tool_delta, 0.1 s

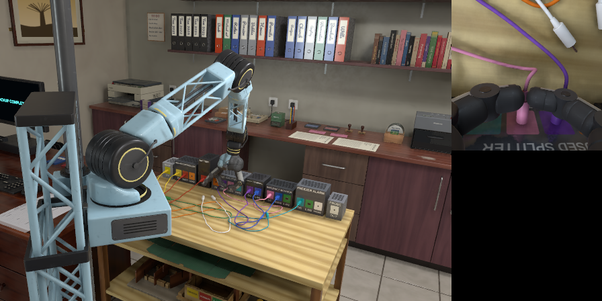R 33 719 1652, -11 99 3, -92 -12 38, 1, tips 0 -15 159, 30 106 171, 0 10 161, -30 107 170. Base. Camera 1565, 1 31 95, 100 -4 0

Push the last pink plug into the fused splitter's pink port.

R501500499500500500514t500493499i500509493m500508500r500508494 B500500500
